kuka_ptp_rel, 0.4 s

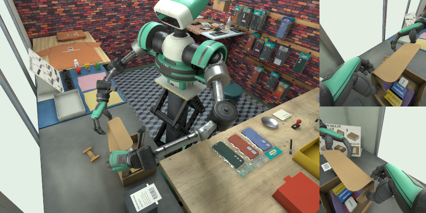R joints 41 34 -50 105 46 -57 53, 503 0 199, -7 51 -85, 98 17 2, 44, tips 12 17 124, 21 75 125, 4 75 126, -13 77 122, -28 78 109. L joints 66 48 -68 68 118 -62 -26, 550 192 202, -31 -41 -86, -76 64 -3, 44, tips 12 -16 124, 21 -76 125, 5 -76 125, -13 -76 122, -27 -78 110. Torso joints 354. Base. Camera 761 634 869, -54 -56 -63, -73 68 2

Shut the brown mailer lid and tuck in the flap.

R: GRIP(41.0)
R: SET_thumb({thumb_x 1.0, thumb_y 1.0, thumb_z -0.1})
L: PTP_REL {A1 -0.01, A2 0.05, A3 0.01, A4 0.07, A5 0.01, A6 0.01, A7 0.01}
L: GRIP(40.6)
L: SET_thumb({thumb_x 2.9, thumb_y -2.3, thumb_z -0.1})
